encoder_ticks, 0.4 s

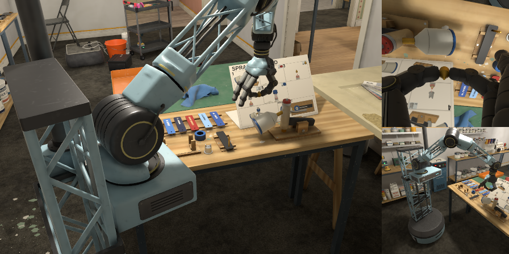R joints -5 53 36 81 -34 57 -120, 757 352 1001, -1 0 -100, -98 19 1, 13, tips 0 -21 157, 30 95 177, 0 15 160, -30 96 176. Torso joints 591. Base. Camera -149 -696 1628, 42 76 -49, 87 -50 -4
1991,2656,2459,2971,1663,2699,678,13,0,-21,157,30,95,177,0,15,160,-30,96,176,591,0,0,2048

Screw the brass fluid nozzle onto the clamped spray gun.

2011,2725,2458,2800,1661,2783,559,0,0,-17,156,30,95,177,0,8,157,-30,96,176,591,0,0,2048
